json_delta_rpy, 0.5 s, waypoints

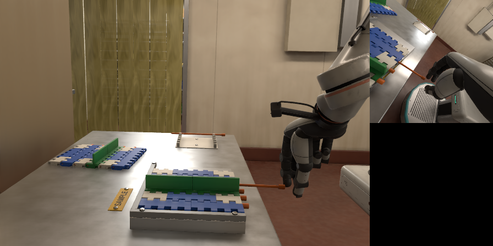R 389 151 40, 1 -11 -99, 1 -99 11, 21, tips 21 45 177, 33 87 178, 9 88 178, -14 57 94, -31 56 84. Base. Camera 612 892 315, 4 -98 -19, -100 -4 2

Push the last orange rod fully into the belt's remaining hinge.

{"arm": {"position": {"x": 38.8, "y": 14.8, "z": 0.3}, "rotation": {"roll": 1.3, "pitch": 0.6, "yaw": -0.3}, "thumb": {"thumb_x": 0.1, "thumb_y": 0.3, "thumb_z": 0.1}, "middle": {"middle_x": -0.1, "middle_y": -0.6, "middle_z": 0.0}, "ring": {"ring_x": 0.0, "ring_y": 0.1, "ring_z": 0.3}, "little": {"little_x": 0.3, "little_y": 0.0, "little_z": 0.0}}, "base": {"forward": 0.0, "left": -0.2, "turn_left": 0.0}}
